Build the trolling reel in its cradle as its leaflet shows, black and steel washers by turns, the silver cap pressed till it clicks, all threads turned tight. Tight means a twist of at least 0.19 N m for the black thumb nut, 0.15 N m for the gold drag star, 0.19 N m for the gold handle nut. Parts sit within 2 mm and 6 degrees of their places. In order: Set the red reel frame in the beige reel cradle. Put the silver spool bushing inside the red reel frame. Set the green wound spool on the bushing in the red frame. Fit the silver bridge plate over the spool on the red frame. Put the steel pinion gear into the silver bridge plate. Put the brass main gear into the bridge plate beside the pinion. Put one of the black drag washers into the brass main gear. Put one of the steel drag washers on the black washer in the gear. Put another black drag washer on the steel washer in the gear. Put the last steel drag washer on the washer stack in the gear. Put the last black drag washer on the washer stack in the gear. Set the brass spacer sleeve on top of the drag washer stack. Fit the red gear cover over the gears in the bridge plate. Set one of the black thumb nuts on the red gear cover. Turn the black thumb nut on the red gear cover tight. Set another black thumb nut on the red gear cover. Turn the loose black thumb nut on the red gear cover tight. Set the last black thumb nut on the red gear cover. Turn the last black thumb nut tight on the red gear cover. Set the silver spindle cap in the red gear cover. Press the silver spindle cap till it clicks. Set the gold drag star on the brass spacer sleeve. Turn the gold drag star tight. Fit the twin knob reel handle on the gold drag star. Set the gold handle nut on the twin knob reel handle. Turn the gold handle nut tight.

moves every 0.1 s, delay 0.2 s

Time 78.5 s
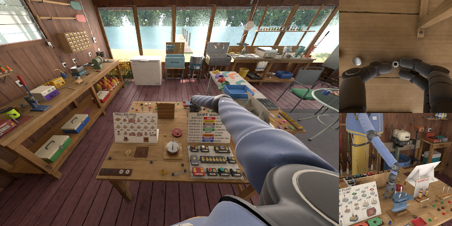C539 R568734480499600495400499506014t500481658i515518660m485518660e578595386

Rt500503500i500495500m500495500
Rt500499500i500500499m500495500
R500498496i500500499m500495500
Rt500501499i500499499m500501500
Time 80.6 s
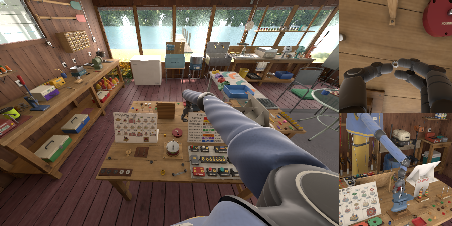C539 R547721489499600495400498493005t500484659i515514661m485509659e556592389

R470487467
R472485461500501501500
R471484455501499501500
R473482449501499500500
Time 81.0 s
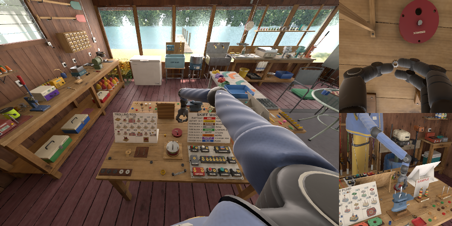C539 R533716479500600495400500501005t500484659i515514661m485509659e572584390

R475482443501501500500
R477481438501503500500e533493492
R479482435501505500500e531494491
R479482433501507500500e525497492
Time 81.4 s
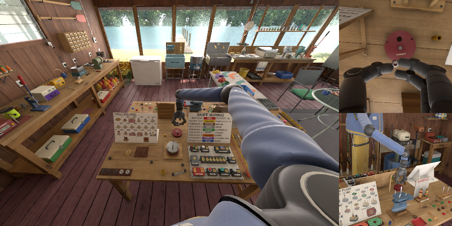C539 R522710458500600498400500501005t500484659i515514661m485509659e590579387

R479483432500508501500e520499493
R480484434499508501500e515501494
R480485435498507500500e510500496
R481486442498506500500
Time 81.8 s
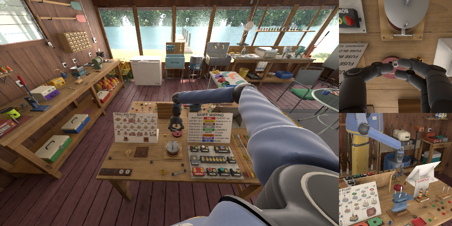C539 R514703432500600502400500510005t500484659i515514661m485509659e602576384

R484489451498505500500
R489494464498504500500
R494500476499503500500
R496505487
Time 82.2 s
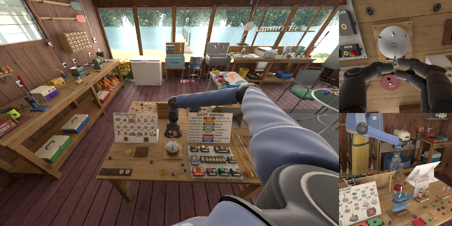C539 R507697408500600501402500519005t500484659i515514661m485509659e605576383

R498511494
R499512497499500500500
R500509498
R499506498
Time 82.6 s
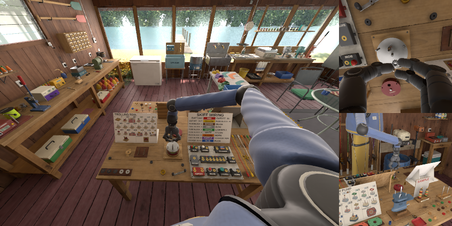C539 R505700402500600501402500522005t500484659i515514661m485509659e605578383

R499504499
R499502499
R500501499
hold
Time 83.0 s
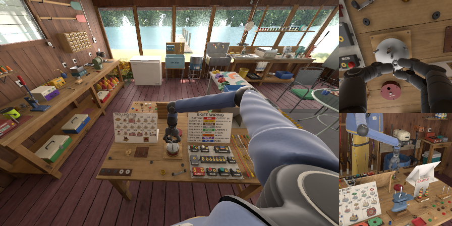C539 R505704402500600500402500522005t500484659i515514661m485509659e604580383

hold
R499499499
hold
hold
hold
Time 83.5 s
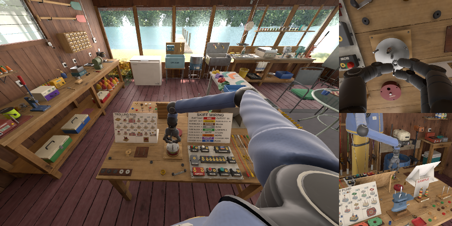C539 R505704402500600500402500522005t500484659i515514661m485509659e604581382

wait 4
R500500499
R502501498499500501500
R504501497498500501500
R504501496497500501500
R504502496497500501500
R504502497497500502500
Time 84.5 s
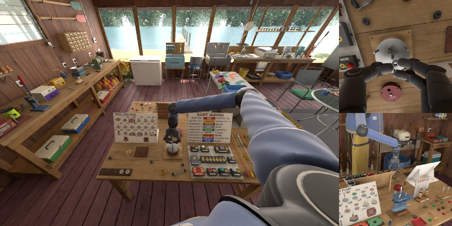C539 R507705402499600499402499522005t500484659i515514661m485509659e605581382

R503503498
R501503498e500500500
R499504498
R499504499
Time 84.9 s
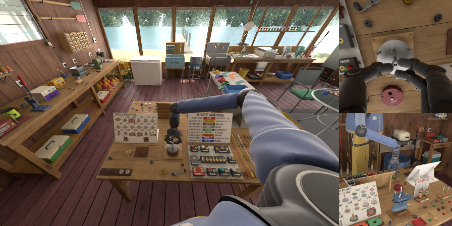C539 R508707401497600495402498521005t500484659i515514661m485509659e608582381

R500505498
R500504499
R500504499
R500504498
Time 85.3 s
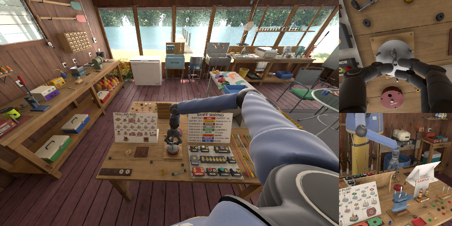C539 R508709401497600495402498522005t500484659i515514661m485509659e607582381

R499504498500500500500
R499504499
R499504499
R500504499
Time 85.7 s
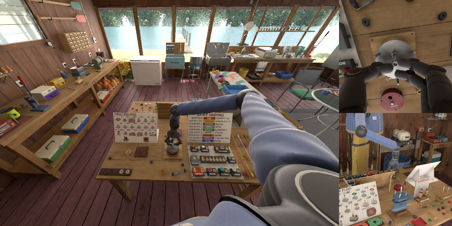C539 R508711401497600494402498522005t500484659i515514661m485509659e606584381

R500504499
R500504498
R499503498
hold
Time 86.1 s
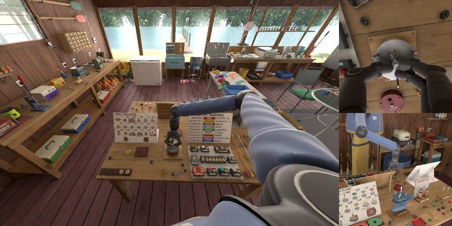C539 R508714401497600494402498522005t500484659i515514661m485509659e606585381

hold
hold
R500498499t500501500i500497499
Rt500500501i500499500
R499497499t500498500i500502500m500502500
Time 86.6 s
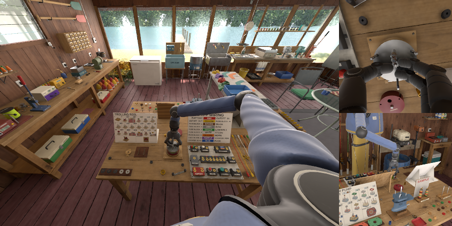C539 R508715401497600494402498522005t500484659i515514661m485509659e606586381

Rt500497499i500503500m500503500
R499497499t500496499i500505500m500505500
R500497498t500495500i500506500m500510501
hold
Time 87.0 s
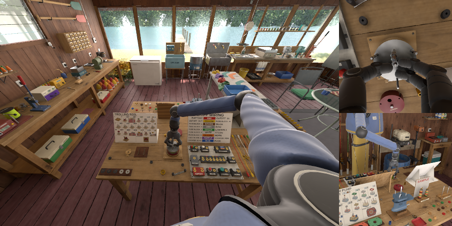C539 R508714401497600494402498522009t500482659i515516661m485510659e606585381

R500496499t500498500i500502499
R499490499m500503500
R499480499t500498500i500502500m500504500
R499464499t500490500i500511500m500512500
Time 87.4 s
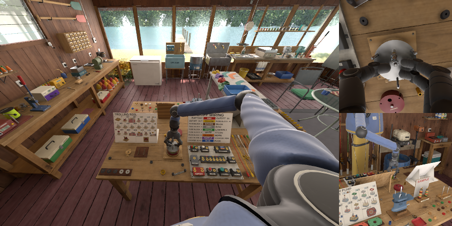C539 R508714401497600494402498522020t500477659i515521661m485519660e606585381

R498450496t500488501i500512500m500512500e507475502
R494445486500498499500m500509500e504474503
R488450473500495499500e497476505
R479470455501491499500i500502500e485474510
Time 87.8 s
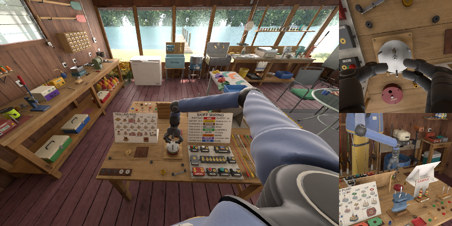C539 R508701400497600495402498522038t500469659i515529660m485529660e609579381

R473494441501487499500t500500499e471475515
R471521434502483498500e460496516
R472539433502482499500e457520512
R473549433501483499500e456536509
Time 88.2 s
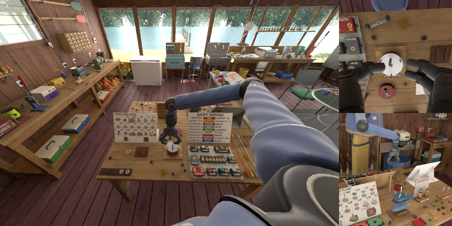C539 R501688384498600497401498510046t500465659i515533660m485533660e603568385

R475549439501487500500e457540505
R482549454501491500500
R490545471501495501500
R496533487
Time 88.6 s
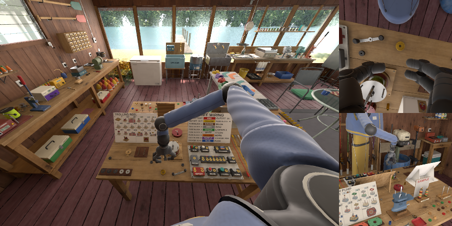C539 R491707358501600499401501487046t500465658i515533660m485533660e584579389

R499519496e506521493
R500507499e508514494
R500502499e506506497
Re503500499
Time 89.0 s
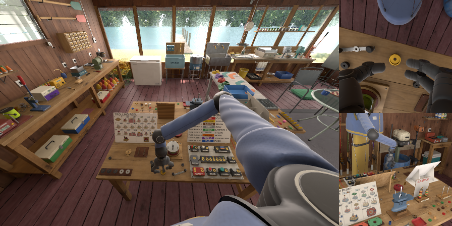C539 R488722351500600500402500482046t500465658i515533660m485533660e579592387

hold
hold
hold
R501506499
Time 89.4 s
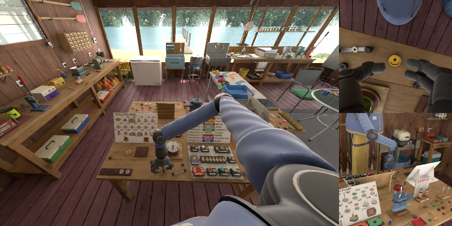C539 R488723351500600500402500482046t500465658i515533660m485533660e579593387

R501515499
R501521499
R500522498
R500519498
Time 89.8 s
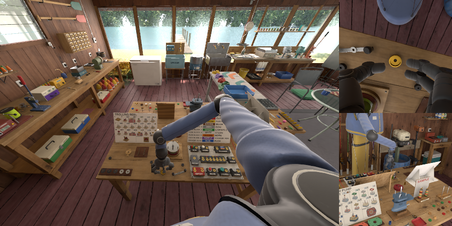C539 R488726351500600500402500482046t500465658i515533660m485533660e580595386

R500513498t500502500i500496500m500496500
R500506499t500510500i500488500m500488500
Rt500506500m500489500
R499499499t500504500i500495500m500495500
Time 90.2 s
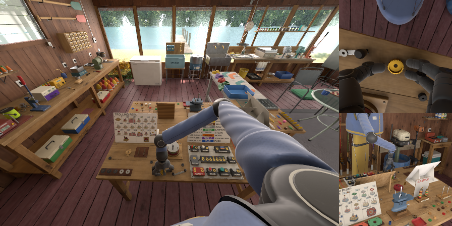C539 R489734351500600500402500482045t500466658i515533660m485532660e579600385

R499499499t500500499i500499499m500498499
Rt500507497i500495497m500494497
Rt500508496i500493497m500493496
Rt500507497i500495498m500494497
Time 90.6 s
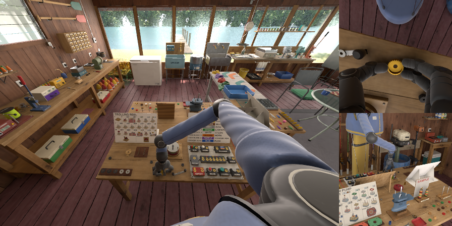C539 R489735351500600500402500482031t500471659i515524660m485524661e579601385

Rt500508497i500494498m500493497
Rt500509496i500493497m500491496
hold
R500498499t500511496i500490497m500489496
R500493499
R500485499
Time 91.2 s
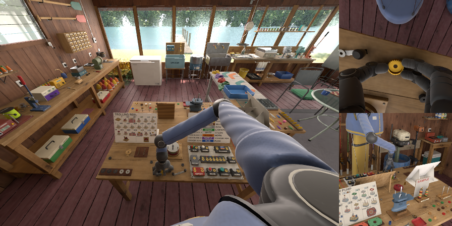C539 R489735351500600500402500482028t500473658i515523660m485524660e579601384

R500470501t500510496i500491497m500490496e502479506
R501457506500498499500t500509496i500492496m500491496e506471508
R507450519500494499500e516463507
R513449533500490499500e526458505
